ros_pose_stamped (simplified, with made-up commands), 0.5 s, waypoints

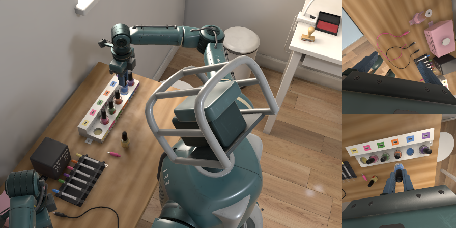R 452 -382 161, 1 1 -100, 0 -100 -1, 19. L 389 227 244, -1 -1 -100, 71 -70 0, 110. Base. Camera -20 518 1234, 19 -60 -78, -94 -35 5
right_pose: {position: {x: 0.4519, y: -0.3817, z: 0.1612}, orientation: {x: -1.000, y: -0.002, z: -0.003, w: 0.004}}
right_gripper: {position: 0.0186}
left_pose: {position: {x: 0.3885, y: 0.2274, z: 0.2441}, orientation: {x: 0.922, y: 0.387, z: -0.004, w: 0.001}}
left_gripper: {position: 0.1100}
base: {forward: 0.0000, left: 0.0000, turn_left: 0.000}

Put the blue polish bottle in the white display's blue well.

right_pose: {position: {x: 0.4788, y: -0.4359, z: 0.1261}, orientation: {x: -0.961, y: 0.277, z: -0.005, w: 0.004}}
right_gripper: {position: 0.0005}
left_pose: {position: {x: 0.3885, y: 0.2275, z: 0.2442}, orientation: {x: 0.922, y: 0.387, z: -0.004, w: 0.001}}
base: {forward: -0.0001, left: 0.0000, turn_left: 0.000}
